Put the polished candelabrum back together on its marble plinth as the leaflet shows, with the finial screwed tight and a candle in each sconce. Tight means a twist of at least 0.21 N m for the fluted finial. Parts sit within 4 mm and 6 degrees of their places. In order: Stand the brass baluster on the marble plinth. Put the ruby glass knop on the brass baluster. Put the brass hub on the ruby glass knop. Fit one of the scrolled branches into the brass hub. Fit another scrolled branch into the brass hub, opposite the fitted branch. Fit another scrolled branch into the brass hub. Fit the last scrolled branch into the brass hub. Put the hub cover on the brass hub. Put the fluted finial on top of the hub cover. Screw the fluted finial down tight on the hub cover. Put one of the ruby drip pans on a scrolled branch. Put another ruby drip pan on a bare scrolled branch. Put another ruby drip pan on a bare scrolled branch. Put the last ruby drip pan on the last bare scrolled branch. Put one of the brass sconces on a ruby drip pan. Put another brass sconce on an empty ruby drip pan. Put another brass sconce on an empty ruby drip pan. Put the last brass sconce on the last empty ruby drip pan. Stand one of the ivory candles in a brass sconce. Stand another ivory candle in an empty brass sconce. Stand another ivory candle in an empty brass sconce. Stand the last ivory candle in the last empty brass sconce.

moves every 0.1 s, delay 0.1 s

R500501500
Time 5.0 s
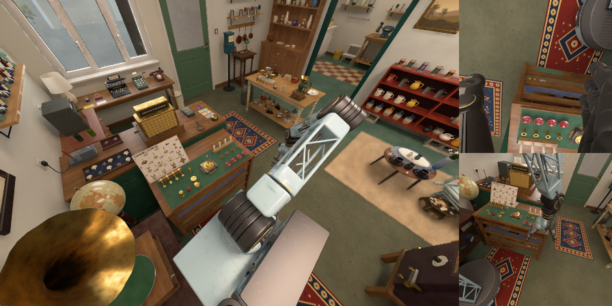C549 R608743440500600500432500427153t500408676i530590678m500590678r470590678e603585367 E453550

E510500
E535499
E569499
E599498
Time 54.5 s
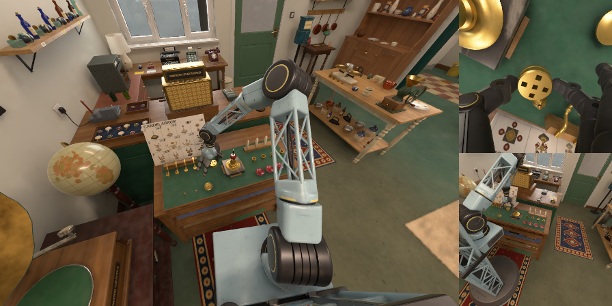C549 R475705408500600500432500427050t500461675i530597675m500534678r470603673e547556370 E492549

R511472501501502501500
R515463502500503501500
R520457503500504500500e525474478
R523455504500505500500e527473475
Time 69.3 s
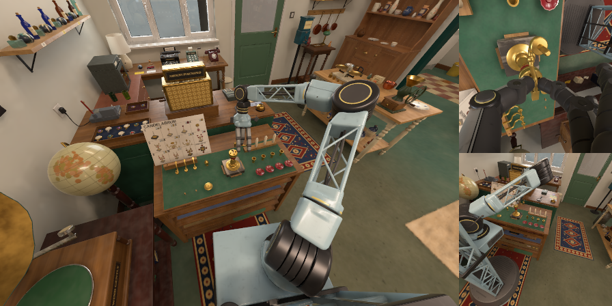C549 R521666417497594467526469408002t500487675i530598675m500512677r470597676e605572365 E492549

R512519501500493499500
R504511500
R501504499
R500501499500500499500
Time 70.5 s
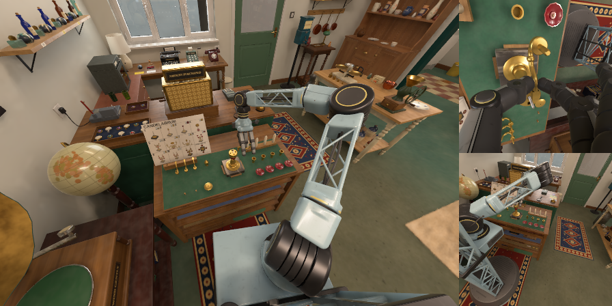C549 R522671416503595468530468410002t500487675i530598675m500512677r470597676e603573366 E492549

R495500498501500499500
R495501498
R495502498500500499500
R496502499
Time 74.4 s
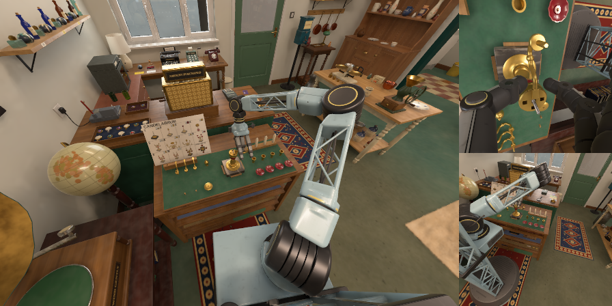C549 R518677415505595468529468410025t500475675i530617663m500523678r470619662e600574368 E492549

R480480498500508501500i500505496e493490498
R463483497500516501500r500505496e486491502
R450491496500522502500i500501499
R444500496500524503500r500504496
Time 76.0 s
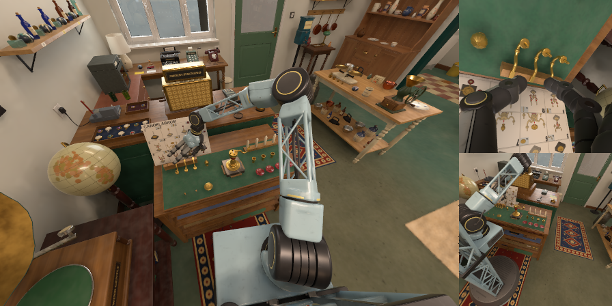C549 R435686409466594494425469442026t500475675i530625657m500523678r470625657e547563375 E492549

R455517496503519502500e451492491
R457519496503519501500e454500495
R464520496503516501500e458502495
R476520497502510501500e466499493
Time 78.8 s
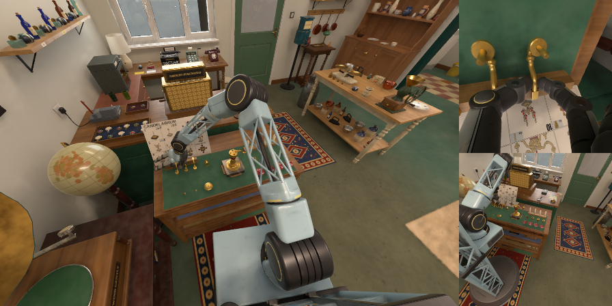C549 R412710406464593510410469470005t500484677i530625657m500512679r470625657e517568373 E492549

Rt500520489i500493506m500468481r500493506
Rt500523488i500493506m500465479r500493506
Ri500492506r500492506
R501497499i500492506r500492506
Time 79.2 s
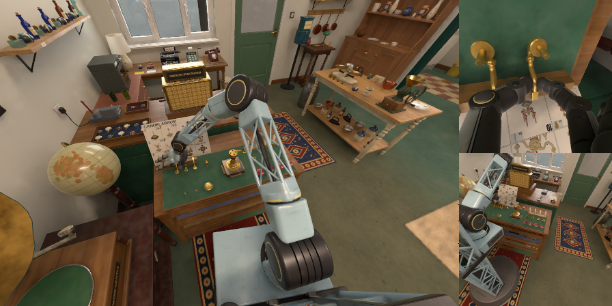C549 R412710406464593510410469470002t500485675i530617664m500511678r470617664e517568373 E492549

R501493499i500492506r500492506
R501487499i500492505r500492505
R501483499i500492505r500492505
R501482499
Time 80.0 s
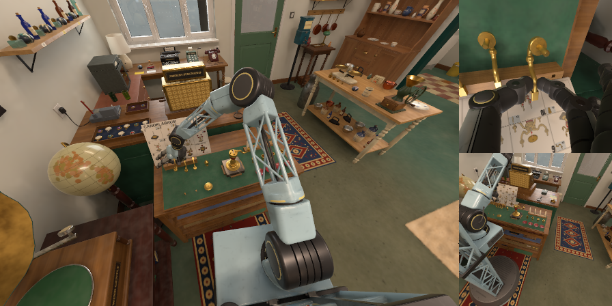C549 R412699406464593510410469470002t500486675i530600674m500511678r470601674e521561370 E492549

Ri500496502r500500499
Rr500497501
Ri500497501r500494503
R501500499
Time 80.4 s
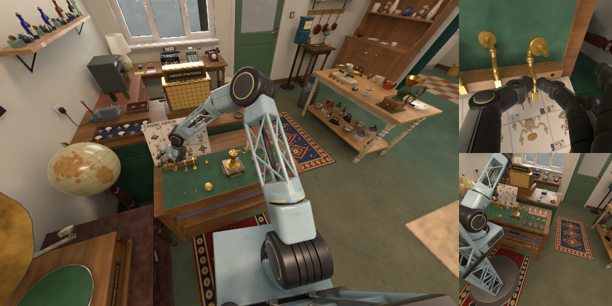C549 R412698406464593510410469470002t500486675i530596676m500511678r470598675e521561370 E492549

R506496499499503499500
R512490500499507499500
R522481499499512500500e511472483
R532474498498517500500
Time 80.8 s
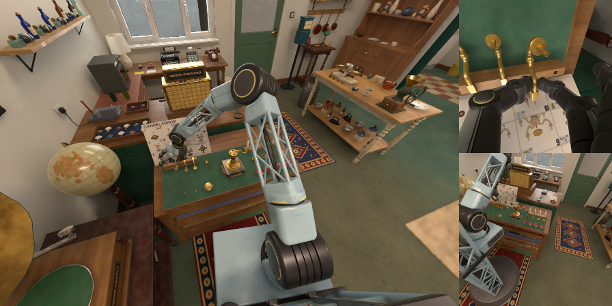C549 R417694406466593513407469479002t500486675i530595676m500511678r470595676e523555366 E492549

R541469499498522500500
R546468499497525500500
R549471498497527499500
R552475498497529500500
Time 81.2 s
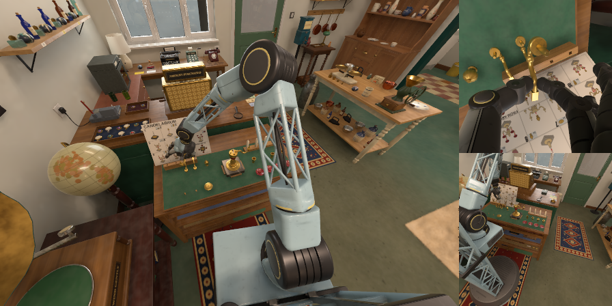C549 R436681406471594521406468514002t500486675i530595676m500511678r470595676e528536351 E492549

R553479498497530500500
R555482498497530500500
R557486499497531501500
R557489499497531501500e510478467
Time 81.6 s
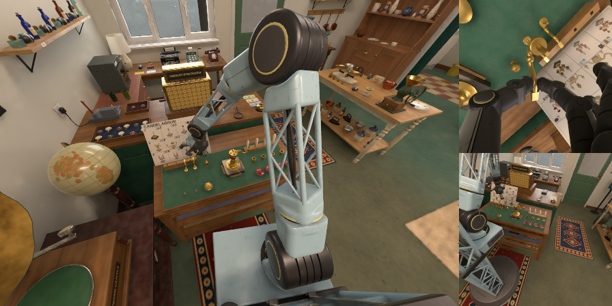C549 R459672405480594528423468554002t500486675i530595676m500511678r470595676e531523334 E492549

R557491499497532501500e509482469
R557493499498531501500e507484471
R552495498498528502500e504487476
R544499499499525501500e502490482
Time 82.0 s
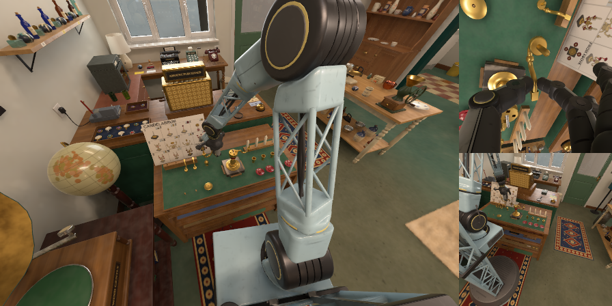C549 R483669405490594531455468583002t500486675i530595676m500511678r470595676e534516322 E492549

R530505500499517500500e499496491
R517509500499509500500
R507507500500504500500
hold
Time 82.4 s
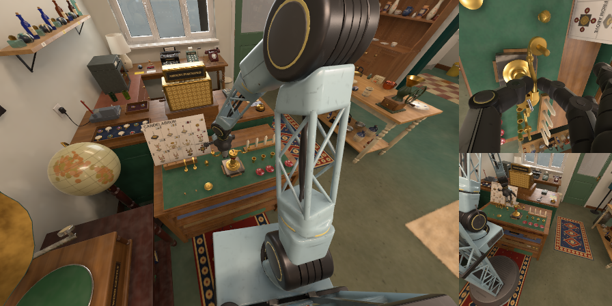C549 R492671404495595532471468590002t500486675i530595676m500511678r470595676e533516321 E492549

R499501499500500499500
R500501500
hold
R501501500
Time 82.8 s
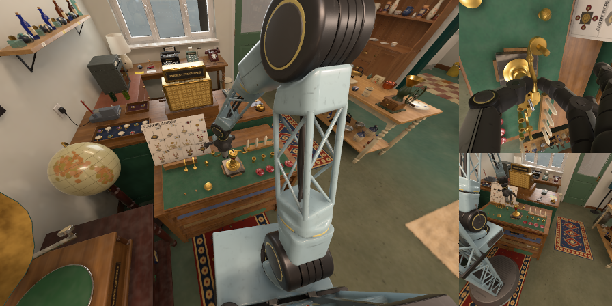C549 R492671404496595532471468590002t500486675i530595676m500511678r470595676e532516321 E492549

R502501500500500501500
R505501501
R506500502499500502500
R505500502
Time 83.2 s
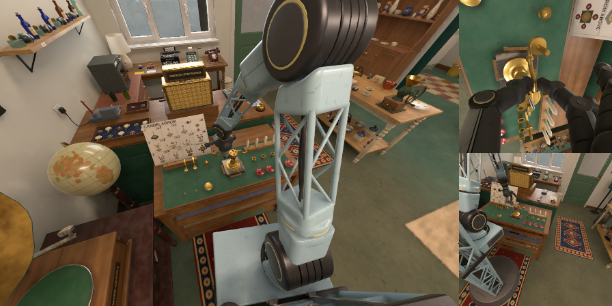C549 R494671405494595531471468590002t500486675i530595676m500511678r470595676e534516321 E492549

R505501502
R505501502500500501500
R506501502500500502500
R506501502
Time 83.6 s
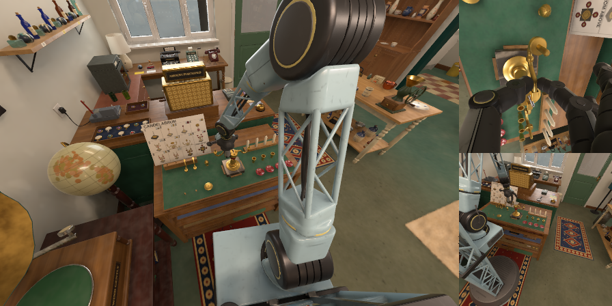C549 R496671406493595531472468590002t500486675i530595676m500511678r470595676e537516322 E492549

R505502501499500501500
R504503501499500501500
R504504501
R502505500
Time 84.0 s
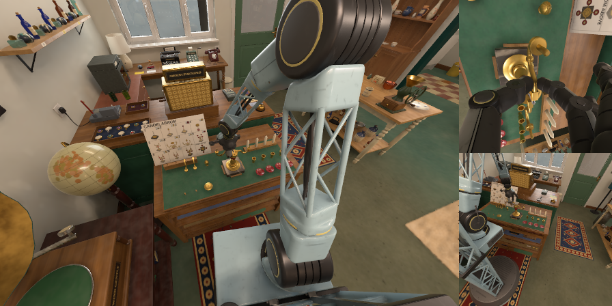C549 R498672406492595530472469591002t500486675i530595676m500511678r470595676e539516323 E492549

R501506500
R501506500
R501504500
R500502500
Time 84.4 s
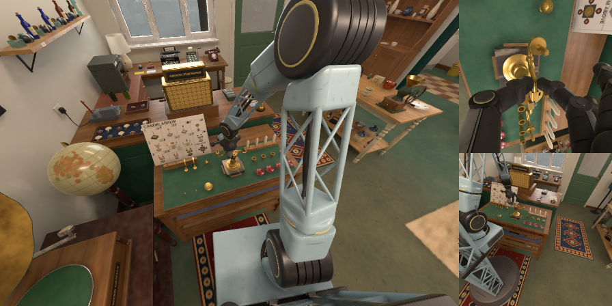C549 R498673406492595530472469591002t500486675i530595676m500511678r470595676e539517325 E492549

hold
hold
R500502499
R500504499500500501500
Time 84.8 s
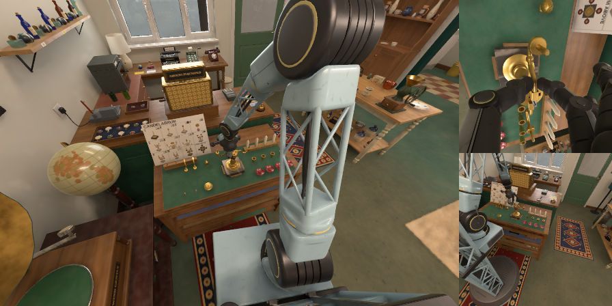C549 R498674407492595530472469591002t500486675i530595676m500511678r470595676e538517325 E492549

R501506500
R501506500
R500506499
R500506499
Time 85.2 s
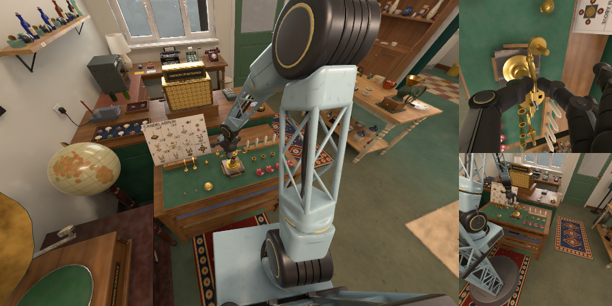C549 R498676406491595530472468591002t500486675i530595676m500511678r470595676e538518326 E492549

R500506500
R500506500
R500505500
hold
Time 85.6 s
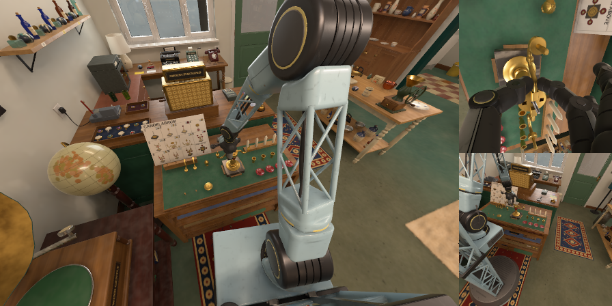C549 R498678406491595530472468591002t500486675i530595676m500511678r470595676e537518327 E492549

hold
hold
Rt500511495m500481491
Rt500500499m500499500
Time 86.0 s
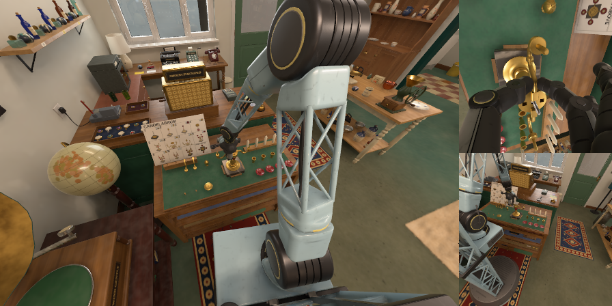C549 R498678406491595530472468591002t500485675i530595676m500511678r470595676e537518327 E492549

Rt500499500m500501500
hold
Rt500500499
Rt500499500m500500499
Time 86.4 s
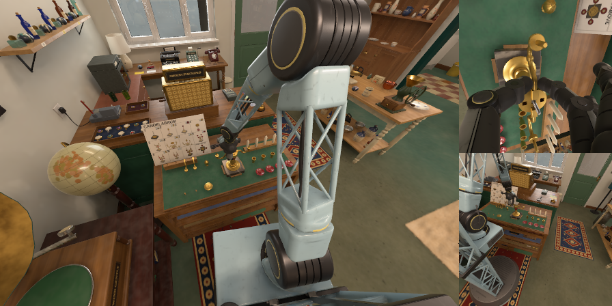C549 R498678406491595530472468591007t500483675i530595676m500513679r470595676e537518328 E492549

Rt500495500i500502499m500504499r500502499
Rt500490500i500515492m500511499r500516492
Ri500517491r500520488
Rt500495500i500516490m500506500r500520487
R500499500t500499501i500516489r500511491
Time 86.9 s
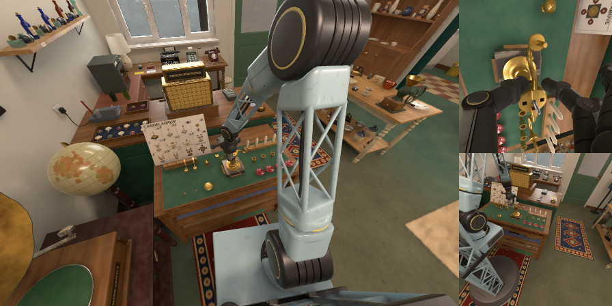C549 R498678406491595530472468591024t500475675i530609669m500522677r470611668e537518328 E492549

R500491499i500513490r500510492
R497481500500498500500r500509492
R483473501501490499500r500508493
R468472502501480497500i500502498r500505496
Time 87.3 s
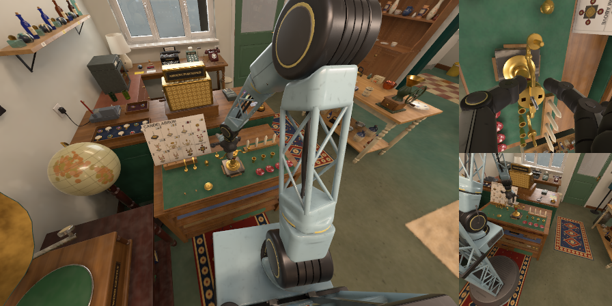C549 R497672407490595530470468590025t500475676i530623658m500523677r470621660e540516323 E492549

R453477503501471496500r500504496
R444482505502466496500r500501498
R440489505503464497500r500501499
R439496505503463498500e509517531
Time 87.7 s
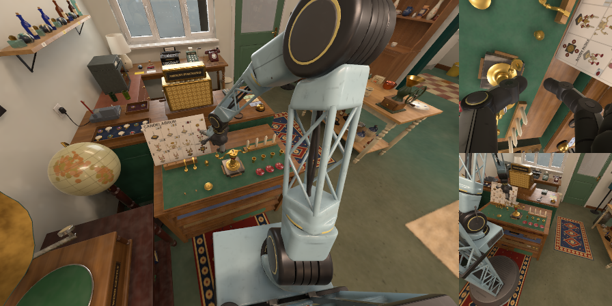C549 R476662408483595527433469567025t500475676i530625657m500523678r470624657e543518328 E492549

R440504505503463498500e507524539
R442512506504464499500e502529544
R445524504504467500500
R450535504504470501500
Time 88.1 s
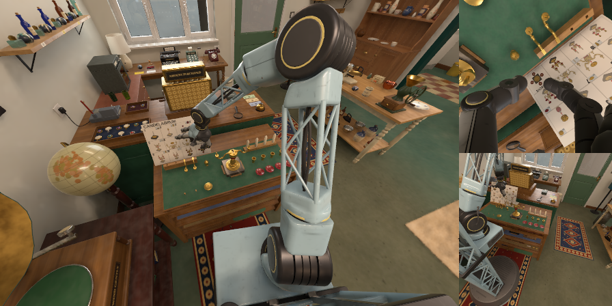C549 R451664410474594520407470521025t500475676i530625657m500523678r470625656e543530346 E492549

R457545504503474501500
R463551503503478501500
R468553502503481501500
R473551502503483501500
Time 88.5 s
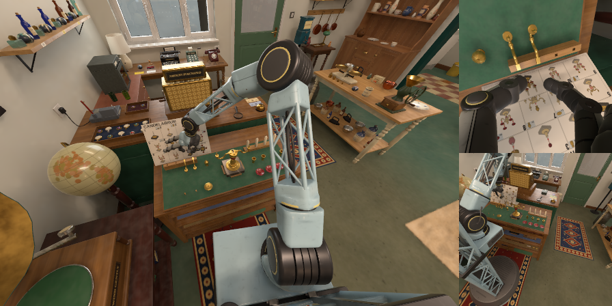C549 R433683411468594513406470485025t500475676i530625657m500523678r470625657e536549364 E492549

R482541501502488501500
R490529500501494501500
R496514499
R500506500
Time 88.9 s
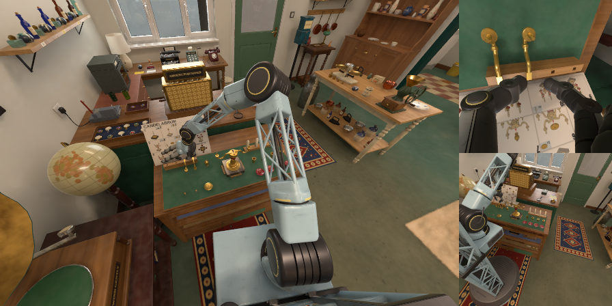C549 R426698411466593510410470470025t500475676i530625657m500523678r470625657e531560371 E492549

hold
hold
R500507500
R500513499
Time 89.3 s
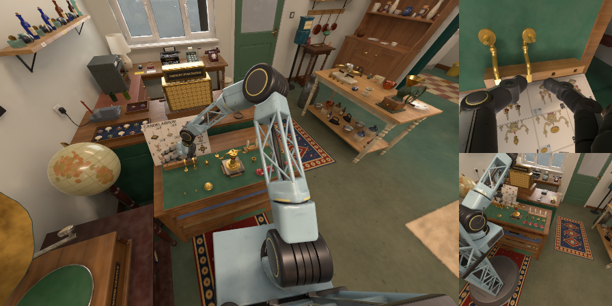C549 R426698411465593510410469470025t500475676i530625657m500523678r470625657e531560371 E492549

R500520499500500501500
R500523499e495510505
R501522500e495509505
R500517500e495506503
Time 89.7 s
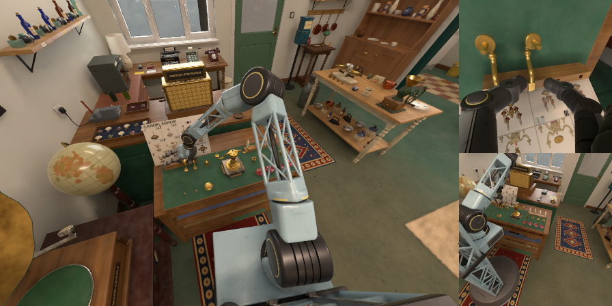C549 R426707411465593510410469470025t500475676i530625657m500523678r470625657e528564374 E492549

R500509499e497501500
Re500499499
hold
Rt500502500
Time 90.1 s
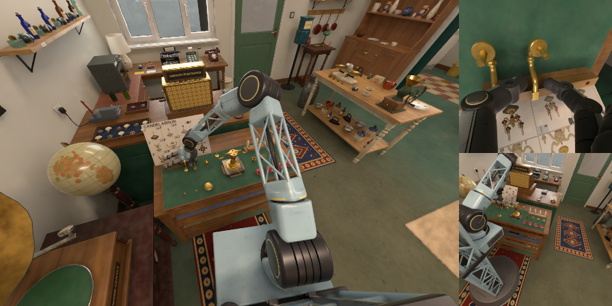C549 R426710411465593510410469470025t500475676i530625657m500523678r470625657e527565374 E492549

Rt500506500m500496501
hold
Rt500506500m500496500
Rt500506500m500494500
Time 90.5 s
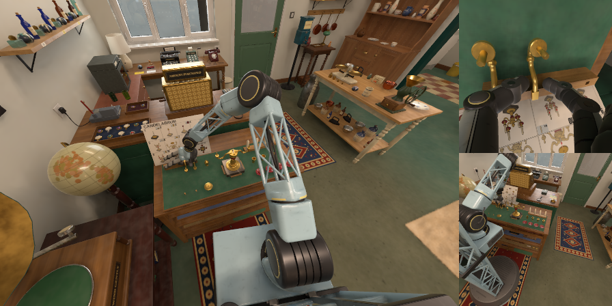C549 R426710411465593510410469470017t500480676i530625657m500520678r470625657e527565374 E492549

Rt500505500m500494500
Rt500506500m500495500
Rt500501500m500494500
Rm500494500
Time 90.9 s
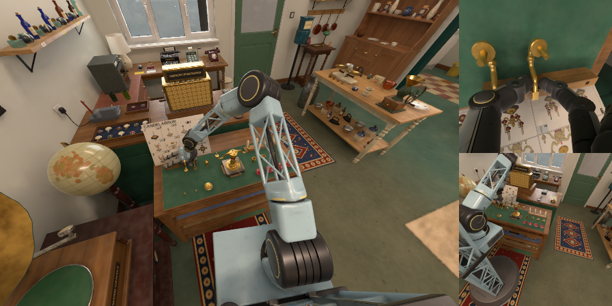C549 R426710411465593510410469470007t500485676i530625657m500514679r470625657e527565374 E492549

R500501500t500509496i500497502m500487494r500497503
Rt500519492i500493506m500476487r500493506
Rt500525487i500493506m500467480r500493506
R500500500i500492506r500492506
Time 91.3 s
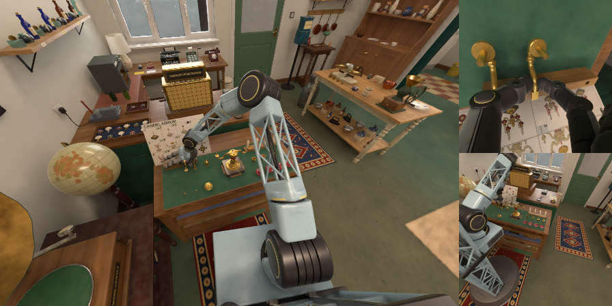C549 R426710411465593510410469470003t500486676i530620660m500512678r470621661e527565374 E492549

R500497500t500524488i500492506m500466480r500492506
R500493500i500492505r500492506
R501487500i500492505r500492505
R501484499i500492505r500492505
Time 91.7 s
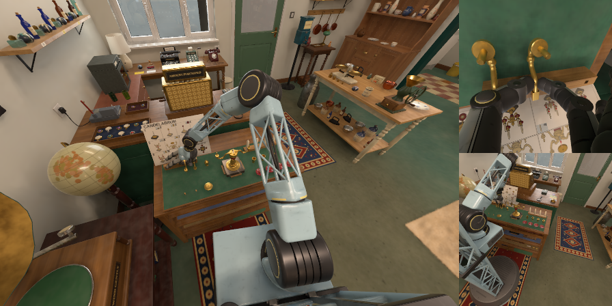C549 R426708411465593510410469470002t500487675i530611667m500512678r470611668e528564373 E492549

R501481499i500492505r500492505
R500482499i500492505r500492505
R500486499i500491504
R500491499
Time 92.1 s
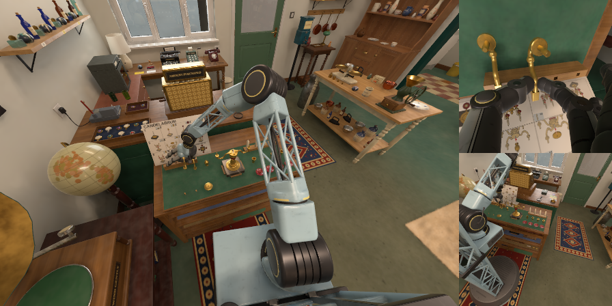C549 R426700411464593510410469470002t500487675i530601673m500512678r470602674e531559371 E492549

Ri500495502
hold
hold
R505498501500505500500
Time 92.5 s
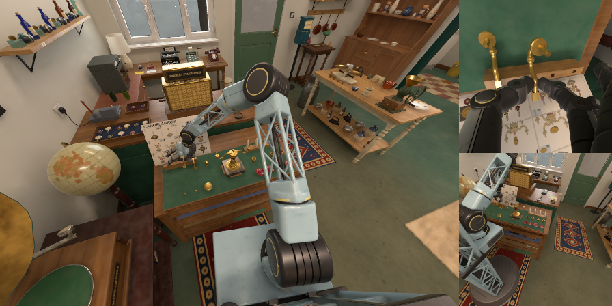C549 R426698410465593510410469470002t500487675i530595676m500512678r470600675e532559371 E492549

R510496502500511500500
R517493502499519500500
R522492503499527500500
R526490504499531499500
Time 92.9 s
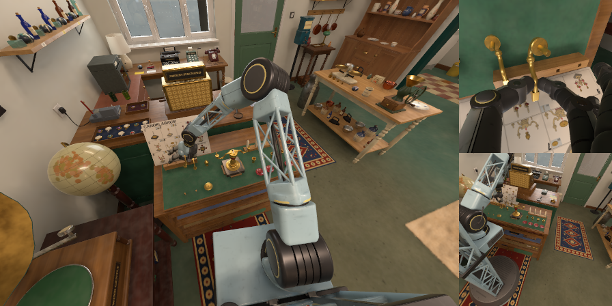C549 R432696412467593516406468490002t500487675i530595676m500512678r470600675e525549362 E492549

R527488504499533499500
R528488505499534500500
R528488505499534500500
R527488505499533500500e475481466
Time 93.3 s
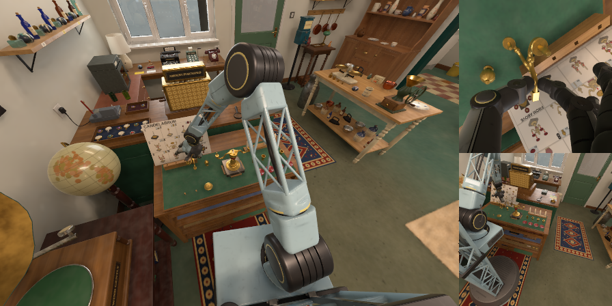C549 R443691414477593528412468536002t500487675i530595676m500512678r470599675e513537346 E492549

R527489505499533499500e478485469
R528489505500534499500e480488472
R527489505500534500500e482490476
R527489506500534500500
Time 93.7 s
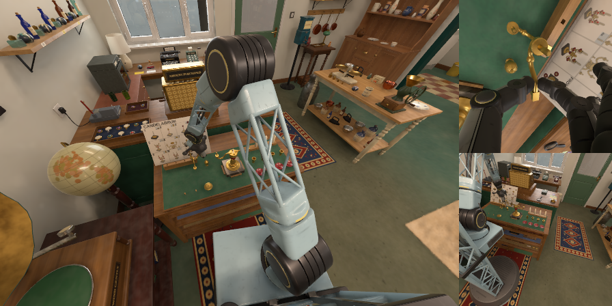C549 R455686417493594535441468574002t500487675i530595676m500512678r470599675e505531335 E492549

R528490506499533500500
R527490506499533500500
R528489506500534500500
R527489506500534500500
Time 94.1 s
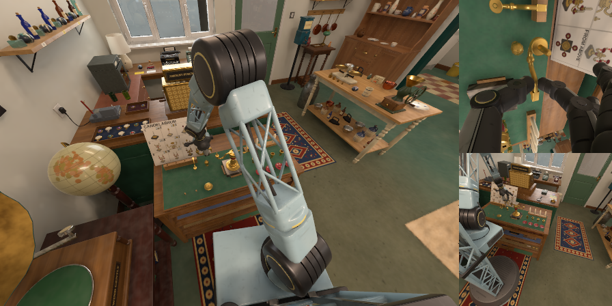C549 R467681419508594533483468593002t500487675i530595676m500512678r470599675e500530330 E492549

R527489506500533500500
R528489507500533500500
R528489507500533500500
R528489507500533500500
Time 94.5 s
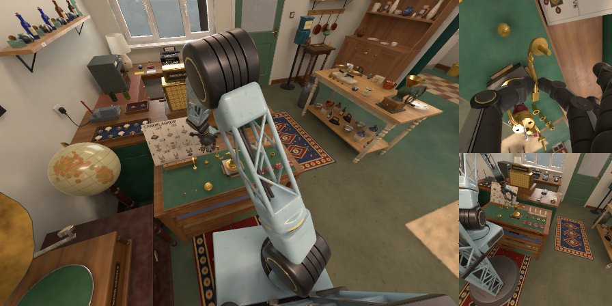C549 R480676422522594526530468590002t500487675i530595676m500512678r470599675e497531329 E492549

R528490507500534500500
R528491508501534500500
R528492508501533500500
R527494507501532500500
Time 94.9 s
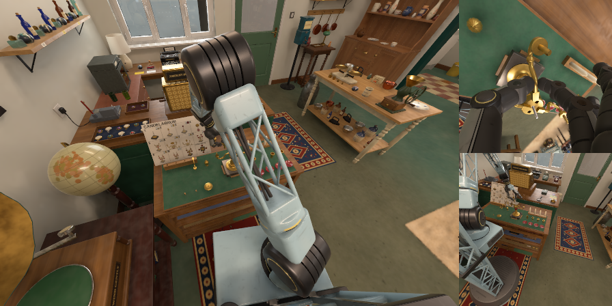C549 R492672425531594514570468564002t500487675i530595676m500512678r470599675e496533331 E492549

R525496507501529500500e503507511
R519502505500521500500
R512507503500513500500
R505506501
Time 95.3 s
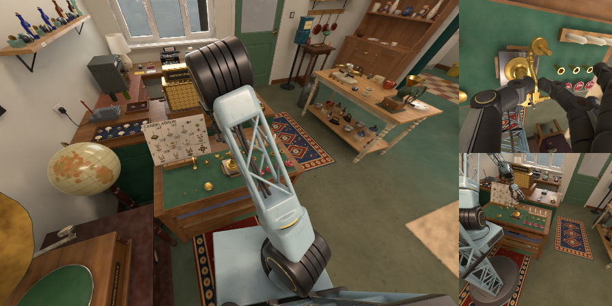C549 R501671427533594502589468533002t500487675i530595676m500512678r470599675e497536336 E492549

R501502500500501499500
hold
hold
hold
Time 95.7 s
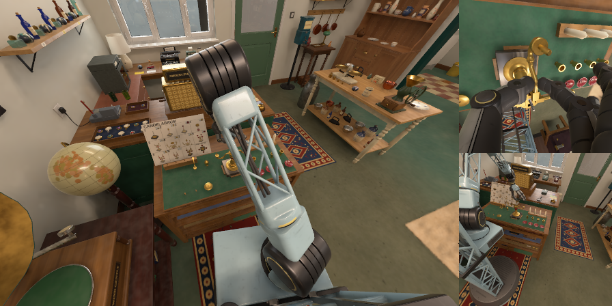C549 R502671427534594501589467531002t500487675i530595676m500512678r470599675e496537336 E492549

R501501497501500500500
R502501495502500500500
R502500494503499500500
R502500495
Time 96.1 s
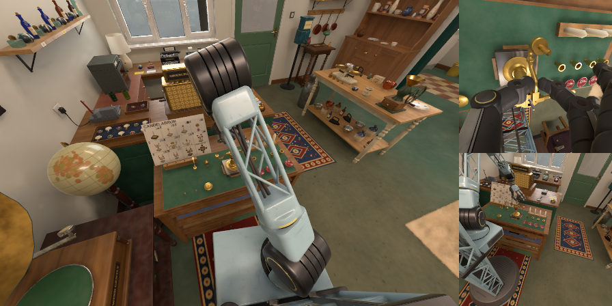C549 R502671425534594503589466530002t500487675i530595676m500512678r470599675e496535334 E492549

R502500495502500501500
R502500495502500501500
R502500494502499500500
R502501494502499500500t500522489m500465479
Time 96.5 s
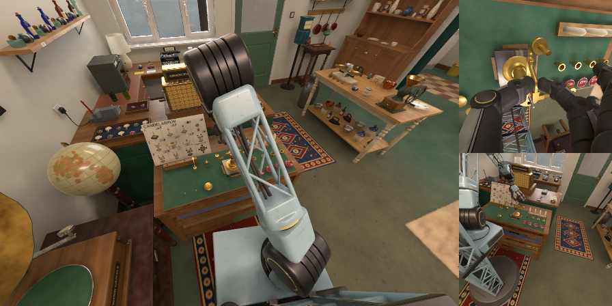C549 R503671423533594506589466530002t500487675i530595676m500512678r470599675e497533332 E492549

R501502495502500500500
R502502495
R501503497501500500500
R501505498
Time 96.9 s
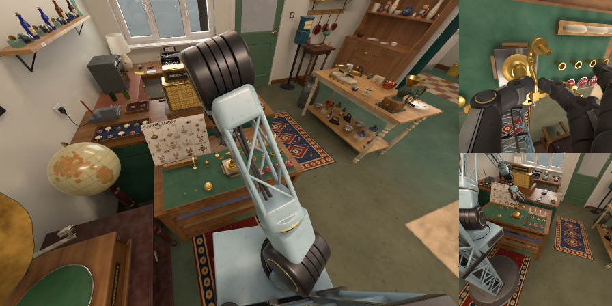C549 R504672421533594508589466530002t500487675i530595676m500512678r470599675e497532330 E492549

R501506499
R501506499
R501504499
hold
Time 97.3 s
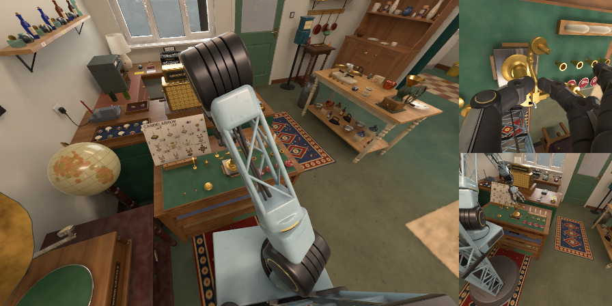C549 R504674421533594508589466530002t500487675i530595676m500512678r470599675e496533330 E492549

hold
hold
R500502500
R500504500
R500505499
